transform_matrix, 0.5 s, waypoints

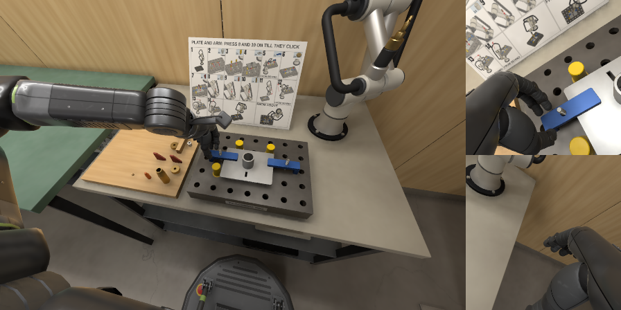R 348 -422 241, 0 0 -100, 99 -17 0, 96, tips 15 -12 123, 21 106 124, 4 106 125, -13 107 122, -28 104 102. L 446 157 95, -12 -11 -99, -99 -2 12, 25, tips 14 -27 124, 23 -67 125, 5 -68 125, -10 -43 56, -22 -42 51. Base. Head 12 44. Camera 153 16 494, 58 15 -80, 20 -98 -4
right matrix: 0.172 0.985 0.001 0.348 0.985 -0.172 0.000 -0.422 0.000 0.001 -1.000 0.241; gripper: 0.096; thumb: 0.015 -0.012 0.123; index: 0.021 0.106 0.124; middle: 0.004 0.106 0.125; ring: -0.013 0.107 0.122; little: -0.028 0.104 0.102
left matrix: 0.028 -0.993 -0.119 0.446 -0.994 -0.016 -0.106 0.157 0.104 0.121 -0.987 0.095; gripper: 0.025; thumb: 0.014 -0.027 0.124; index: 0.023 -0.067 0.125; middle: 0.005 -0.068 0.125; ring: -0.010 -0.043 0.056; little: -0.022 -0.042 0.051
base: 0.000 0.000 0.000
head: 0.209 0.767

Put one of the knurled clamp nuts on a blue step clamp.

right matrix: 0.172 0.985 0.001 0.348 0.985 -0.172 -0.001 -0.422 0.000 0.001 -1.000 0.241
left matrix: 0.085 -0.995 -0.054 0.469 -0.995 -0.082 -0.048 0.241 0.043 0.058 -0.997 0.140; gripper: 0.041; thumb: 0.015 -0.019 0.124; index: 0.023 -0.074 0.125; middle: 0.006 -0.075 0.125; ring: -0.011 -0.043 0.063; little: -0.021 -0.038 0.057
